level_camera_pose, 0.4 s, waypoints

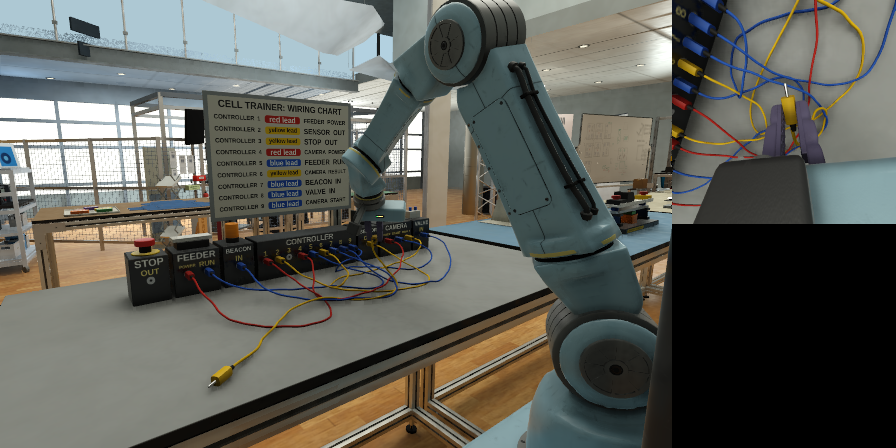R 82 175 869, 10 89 44, 97 0 -23, 12. Base. Camera 293, 0 17 99, 100 1 0
R520544467510589544597500477012 B500500500

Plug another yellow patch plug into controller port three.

R493548468491589544598500520000
